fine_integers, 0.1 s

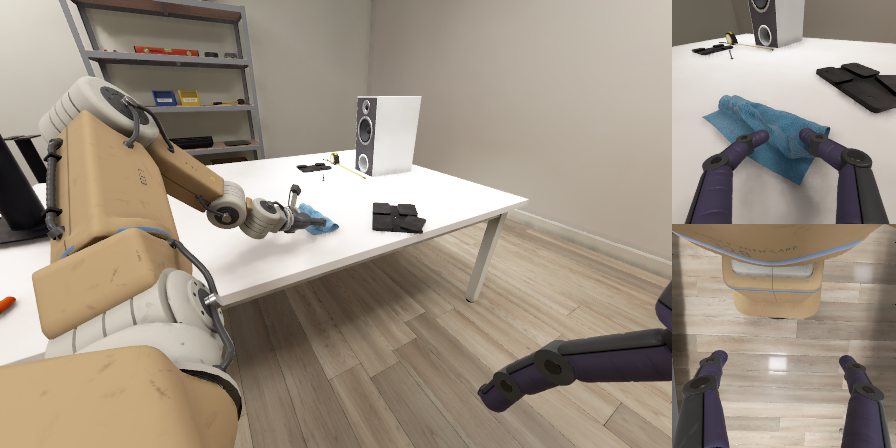R 316 44 186, -16 0 -99, 0 100 0, 126, tips 0 -74 146, 0 74 147. L 424 698 36, 74 53 -41, 59 -81 1, 34, tips 0 26 146, 0 -25 147. Camera 178 84 361, 41 79 -46, 89 -46 0
31631,4361,18649,18,-29760,-7,12610,0,-7438,14612,0,7362,14675,42404,69788,3611,-22729,-7401,-14775,3415,0,2576,14576,0,-2500,14660

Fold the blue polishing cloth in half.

31637,4360,18654,16,-29760,-7,12610,0,-7436,14613,0,7360,14675,42471,70209,6038,-22774,-8431,-13740,4963,0,3375,14576,0,-3293,14660
